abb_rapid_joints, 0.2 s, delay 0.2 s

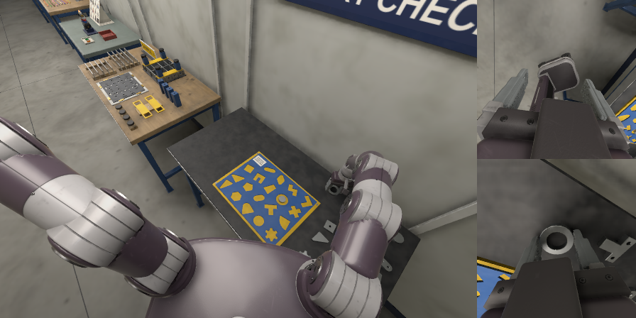R joints 26 77 12 51 1 39 -22, 522 -411 18, 1 0 -100, -8 -100 0, 57. L joints 68 16 29 118 0 16 -11, 168 460 195, 0 0 -100, 84 -54 0, 94. Torso joints 856. Base. Camera 16 10 874, 59 8 -80, 13 -99 0
T_ROB_R: MoveAbsJ [25.9,77.2,12.3,51.5,0.5,38.7,-21.7], vmax, fine, tool0;
T_ROB_R: g_MoveTo 57.1;
T_ROB_L: MoveAbsJ [68.4,16.3,29.1,118.4,-0.4,16.1,-10.8], vmax, fine, tool0;
T_ROB_L: g_MoveTo 94.0;
Set_torso [856.3];
Set_base [0.0,0.0,0.0];

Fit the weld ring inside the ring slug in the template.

T_ROB_R: MoveAbsJ [25.8,74.0,13.1,54.0,0.5,38.6,-21.6], vmax, fine, tool0;
T_ROB_R: g_MoveTo 47.8;
T_ROB_L: MoveAbsJ [68.5,16.3,29.1,118.4,-0.4,16.1,-10.9], vmax, fine, tool0;
Set_base [-0.3,0.0,0.0];
